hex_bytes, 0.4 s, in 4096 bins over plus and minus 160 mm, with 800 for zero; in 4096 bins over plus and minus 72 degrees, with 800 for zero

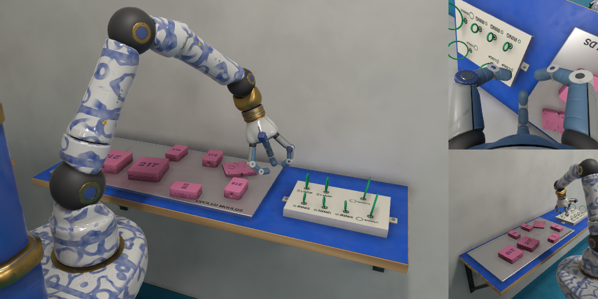R 141 491 1001, 39 91 -16, -78 42 46, 41, tips 0 -29 133, 25 14 133, -25 14 133. Base. Camera 584, 0 40 92, 100 0 0

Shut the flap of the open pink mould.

758A1F68A72A8C3B9B5998006D88998F188988D70688E88D800800800
